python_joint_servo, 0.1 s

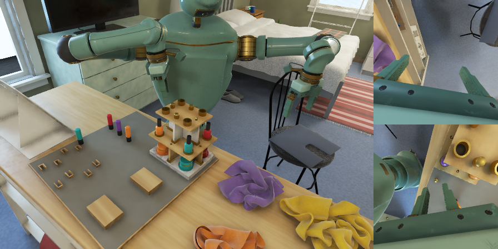R joints 119 47 -76 128 -104 112 -31, 395 -138 209, 2 19 -98, 98 -19 -1, 29. L joints 132 67 -104 110 145 -120 106, 477 344 174, 0 0 -100, -38 92 0, 110. Torso joints 201. Camera 1190 -161 634, -81 11 -58, 10 99 5
right.servo_j([2.070, 0.827, -1.327, 2.234, -1.816, 1.954, -0.548])
right.gripper.move(0.029)
left.servo_j([2.306, 1.162, -1.812, 1.914, 2.526, -2.092, 1.852])
left.gripper.move(0.110)
torso.move(0.201)

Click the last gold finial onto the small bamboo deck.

right.servo_j([1.959, 0.889, -1.371, 2.333, -1.876, 1.849, -0.611])
